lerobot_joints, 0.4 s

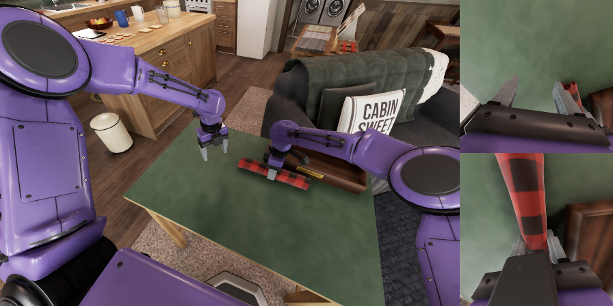R joints 112 -4 42 67 -25 -71 -19, 558 5 20, -1 0 -100, 100 -5 -1, 42. L joints 145 18 16 103 -15 -59 -90, 507 231 104, 0 -1 -100, 76 -64 0, 70. Torso joints 678. Base. Camera 123 27 591, 62 23 -75, 35 -94 0
{"right_j1.pos": 111.6, "right_j2.pos": -4.0, "right_j3.pos": 42.5, "right_j4.pos": 67.0, "right_j5.pos": -25.0, "right_j6.pos": -70.5, "right_j7.pos": -19.3, "right_grip.pos": 45, "left_j1.pos": 145.5, "left_j2.pos": 18.4, "left_j3.pos": 15.6, "left_j4.pos": 102.5, "left_j5.pos": -15.1, "left_j6.pos": -59.3, "left_j7.pos": -90.3, "left_grip.pos": 75, "t1.pos": 677.8, "forward.pos": 0.0, "left.pos": 0.0, "turn_left.pos": 0.0}

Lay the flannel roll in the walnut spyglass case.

{"right_j1.pos": 115.4, "right_j2.pos": -2.4, "right_j3.pos": 44.3, "right_j4.pos": 68.4, "right_j5.pos": -23.0, "right_j6.pos": -74.2, "right_j7.pos": -17.8, "right_grip.pos": 34, "left_j1.pos": 145.6, "left_j2.pos": 18.4, "left_j3.pos": 15.5, "left_j4.pos": 102.8, "left_j5.pos": -15.2, "left_j6.pos": -59.1, "left_j7.pos": -90.3, "left_grip.pos": 75, "t1.pos": 678.2, "forward.pos": 0.0, "left.pos": 0.0, "turn_left.pos": 0.0}
